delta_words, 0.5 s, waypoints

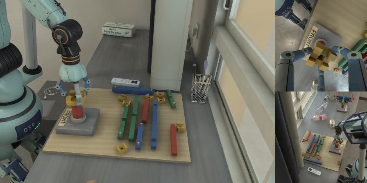R -215 527 767, 1 100 0, 99 -1 -10, 61, tips 0 -36 146, 35 21 146, -34 20 146. Base. Camera 1466, 2 54 84, 100 -3 0

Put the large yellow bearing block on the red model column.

R down 7 close 15i499500500m501501500 B500500500
